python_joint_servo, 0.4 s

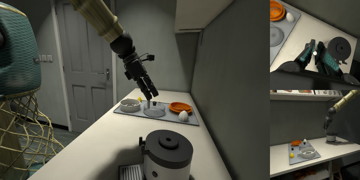R joints 139 48 18 110 71 40 85, 792 -450 1089, 50 -18 -84, -36 -93 -1, 11. Torso joints 770. Base. Camera 611 -894 1233, 23 94 -26, 97 -24 2
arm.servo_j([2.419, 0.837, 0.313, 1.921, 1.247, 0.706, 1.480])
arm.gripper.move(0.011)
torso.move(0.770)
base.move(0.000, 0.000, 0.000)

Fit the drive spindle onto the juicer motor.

arm.servo_j([2.532, 0.960, 0.191, 1.957, 1.207, 0.754, 1.475])
arm.gripper.move(0.000)
